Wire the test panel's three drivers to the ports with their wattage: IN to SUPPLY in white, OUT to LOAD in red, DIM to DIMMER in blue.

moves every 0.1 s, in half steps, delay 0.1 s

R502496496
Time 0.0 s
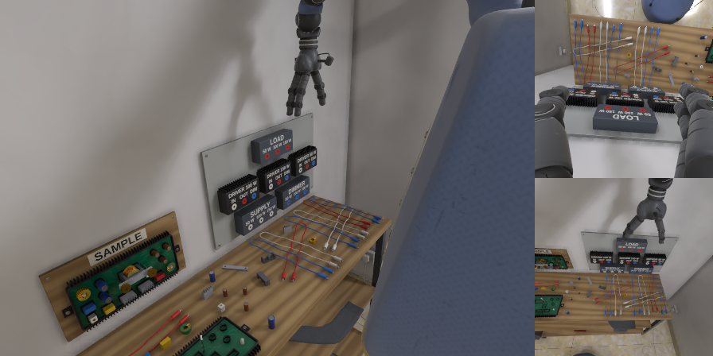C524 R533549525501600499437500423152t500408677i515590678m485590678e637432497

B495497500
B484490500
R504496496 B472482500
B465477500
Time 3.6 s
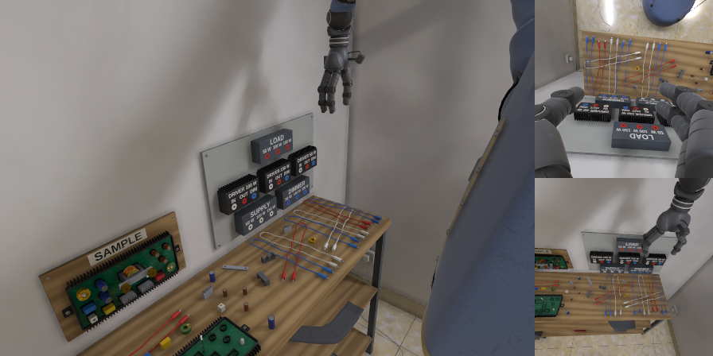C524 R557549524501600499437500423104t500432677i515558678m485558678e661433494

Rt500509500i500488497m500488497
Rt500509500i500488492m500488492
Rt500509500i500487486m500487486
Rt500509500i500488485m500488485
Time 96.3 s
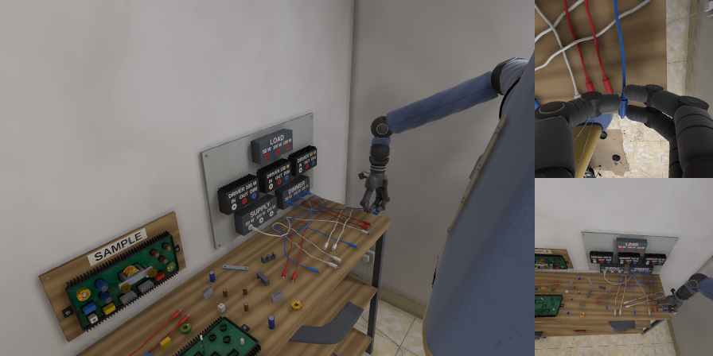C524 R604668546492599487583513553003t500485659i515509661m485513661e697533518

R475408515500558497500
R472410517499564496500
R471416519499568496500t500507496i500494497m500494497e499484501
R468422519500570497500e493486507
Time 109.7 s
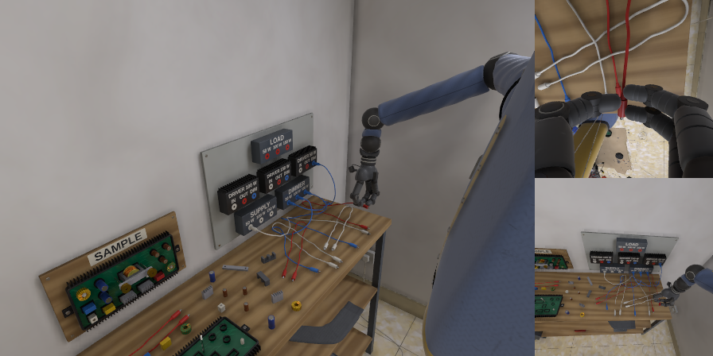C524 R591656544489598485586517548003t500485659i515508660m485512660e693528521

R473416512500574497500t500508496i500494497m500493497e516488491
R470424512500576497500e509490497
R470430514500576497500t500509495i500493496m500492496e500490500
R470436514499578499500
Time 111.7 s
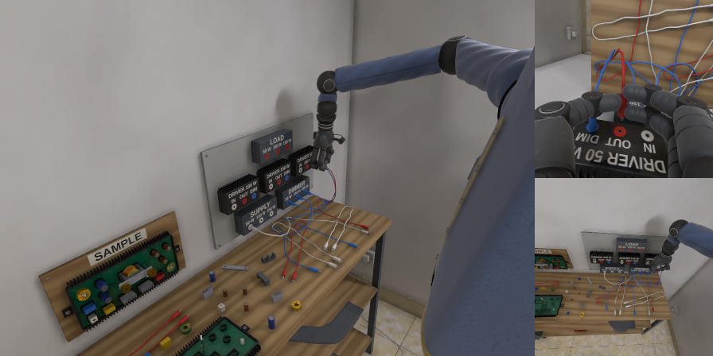C524 R553626569497599511437507422002t500485659i515508661m485512661e658515532

R475508517i500486491m500485491
R487502509t500518488i500485491m500484491
hold
hold
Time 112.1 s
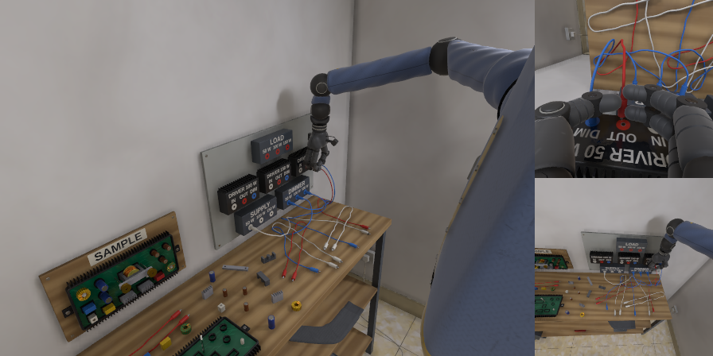C524 R549628573497599512434507425002t500485659i515508661m485512661e651515533

Rt500519487i500484490m500483490
R497498497
R494498500499498499500t500520486i500483489
R493498501
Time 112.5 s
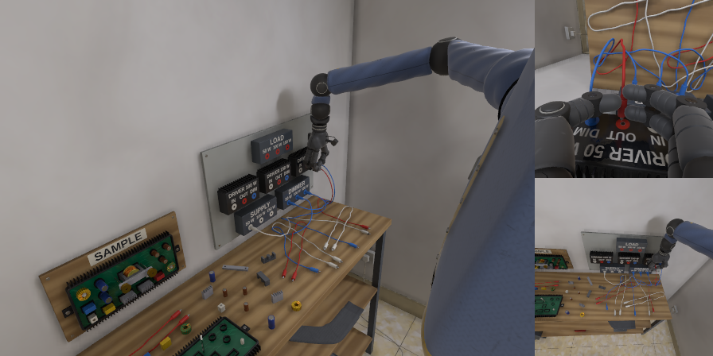C524 R548628573497599512434507425002t500485659i515508661m485512661e651516533

R493498501499498496500t500521485m500482489
R493498498
R492498500499498499500
R493498501t500522484i500482488m500481488e480496502
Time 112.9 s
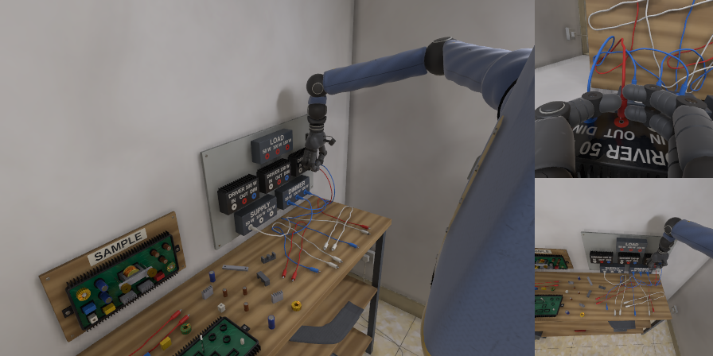C524 R547629574499599510435507424002t500485659i515508661m485512661e647515534

R494496503e484490501
R493494504e482488501
R493496504e482492501
R493496504e482492501
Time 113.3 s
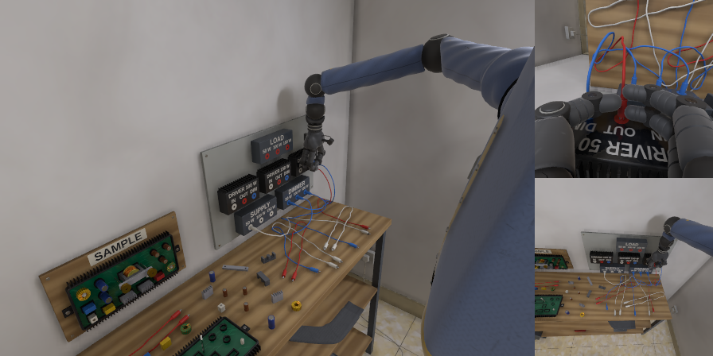C524 R545629575499600509436507424002t500485659i515508661m485512661e644512534

R488494505
R486494508
R484494509t500523483i500481487m500480487
R486492508
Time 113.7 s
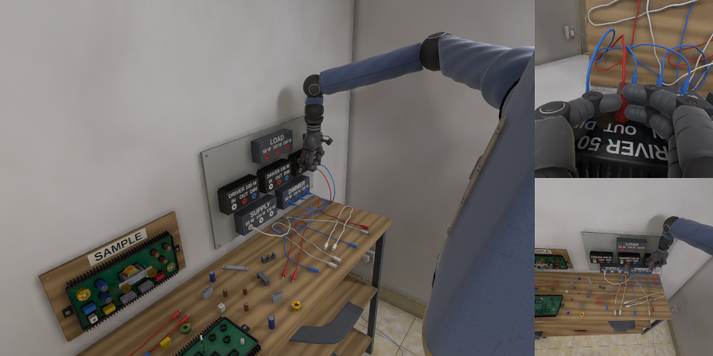C524 R544629577499600509436507424002t500486660i515507661m485512661e641511534

R486492508
R484492509
R481492512
R481492515
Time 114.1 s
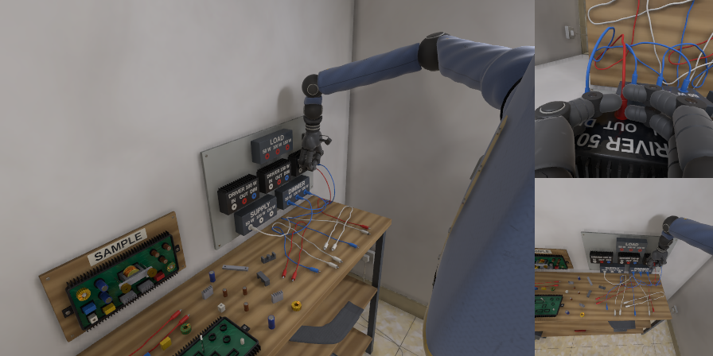C524 R544629577500600509436507424002t500486660i515508661m485512661e640512534

R499498499500500500500
R499496499501500501500
hold
R496494498
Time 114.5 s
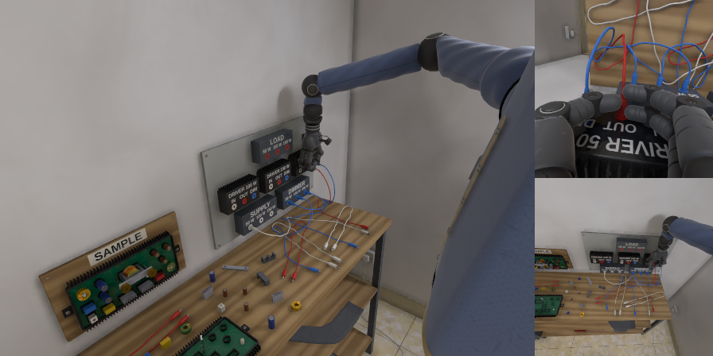C524 R544629577500600509436507424002t500486660i515508661m485512661e641512534

hold
hold
R500496497
hold
hold
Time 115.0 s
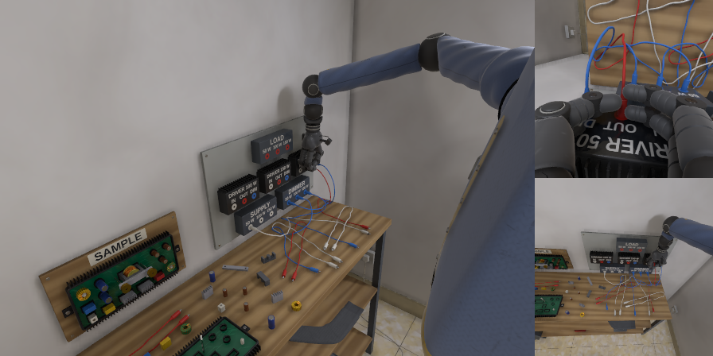C524 R544629577499600510436507424002t500486660i515508661m485512661e641512534

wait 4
R502496496
hold
Rt500522485i500483489m500481489
Rt500513491i500492494m500490494
Rt500501497i500504498m500500498
Rt500496499i500509499m500505499
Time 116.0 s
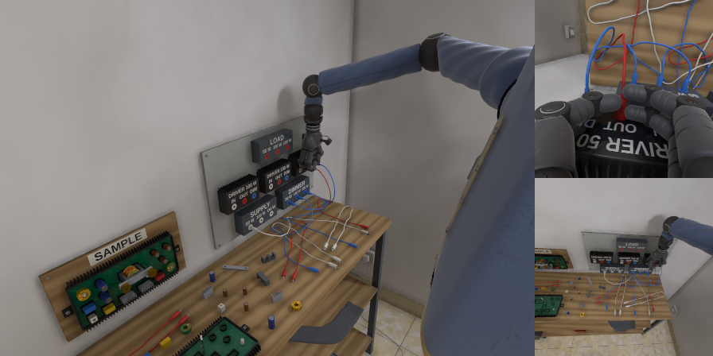C524 R544629577499600509436507424002t500486660i515508661m485512661e642512534

Rt500495499i500510499m500505499
Rm500505500
Rt500498500i500503500m500502500
hold
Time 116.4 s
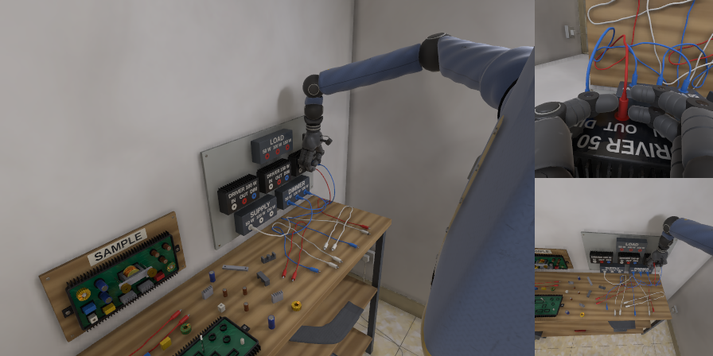C524 R544629577499600510436507424014t500481658i515518660m485518660e642512534

R502490496t500501500
R505480490m500499500
R512472481500494500500
R519470471501484499500
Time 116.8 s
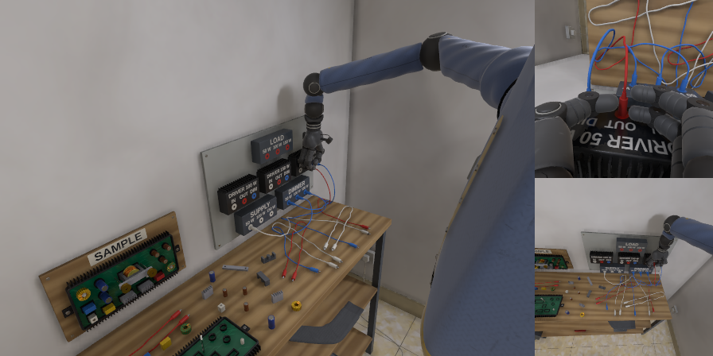C524 R544627576499600510436507423013t500482658i515518659m485517660e643511534

R525474463501472499500
R526478454501456499500
R526484449501442499500e550496492
R524488440500432500500e551498491
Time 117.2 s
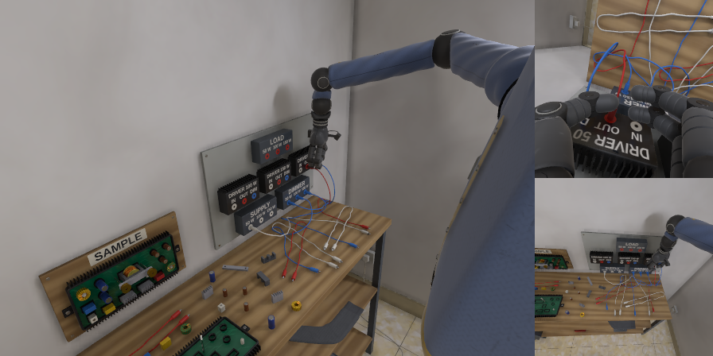C524 R550622566496599511464509407013t500482658i515518659m485517660e655510532

R521492431499428499500e544502492
R521496429500426497500e544506492
R517498427501426499500e541508492
R514504424500428500500e539510492
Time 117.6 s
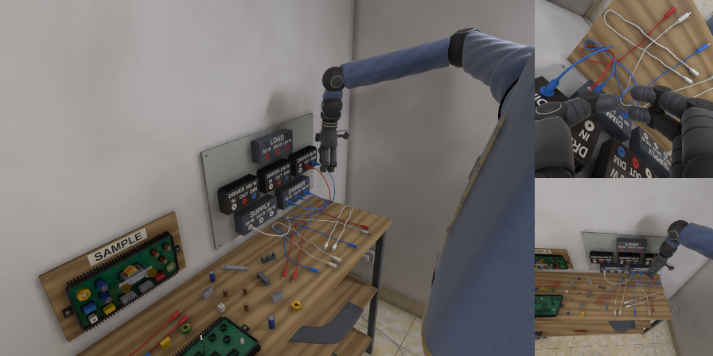C524 R554621553492599509511509401013t500482658i515518659m485517660e662509531

R510506423500428500500e531508493
R507510422500426500500
R506512421500428500500
R504514420499428499500
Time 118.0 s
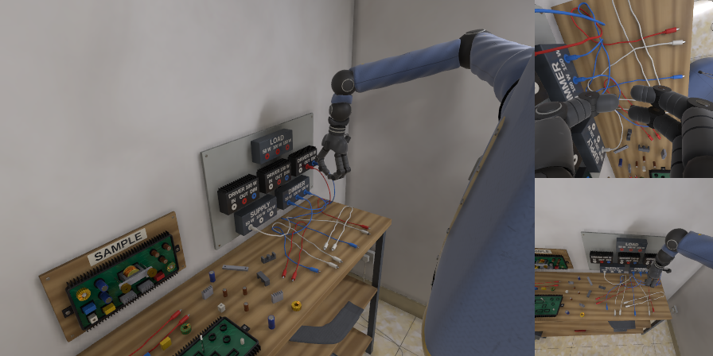C524 R556624535488599503566511426013t500482658i515518659m485517660e670512529

R503516418499428499500e503502500
R500520418500430500500
R497522418499432501500
R497526418499432501500
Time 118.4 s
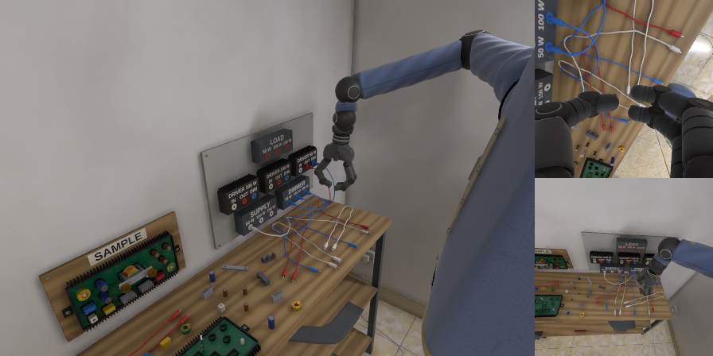C524 R556629517488599497595511470013t500482658i515518659m485517660e668512529

R497530418500430500500e480506508
R496534416500432500500e464502509
R495538418497432500500e460506510
R496544419497434500500e454516510
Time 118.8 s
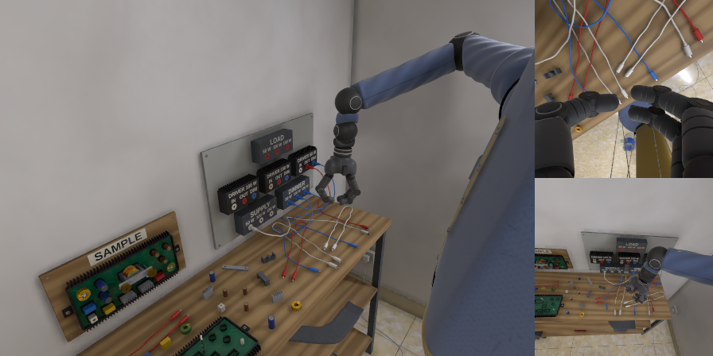C524 R555637500491599491597511521013t500482658i515518659m485517660e660513531

R497546426499438501500e454514510
R498548436499444501500
R500546450500452500500
R506544462499462499500e476540506
